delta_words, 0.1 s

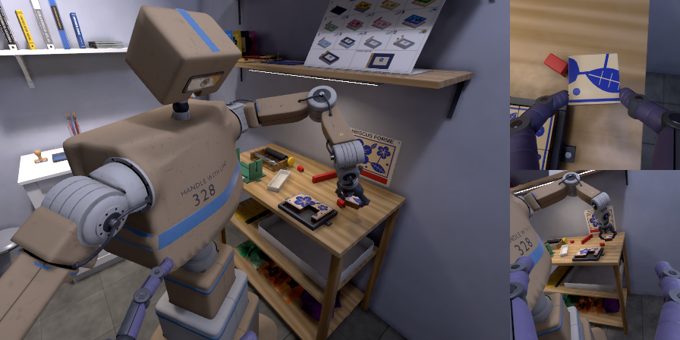R -72 299 201, 55 7 83, 80 24 -55, 126, tips 0 -74 146, 0 74 147. L 371 547 775, 38 83 42, 74 0 -67, 48, tips 0 32 145, 0 -33 146. Base. Camera 634, 0 46 89, 100 1 0

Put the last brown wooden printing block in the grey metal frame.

R left 1 tipaway 0 L left 1 close 15t500466486i500549476 B457526500
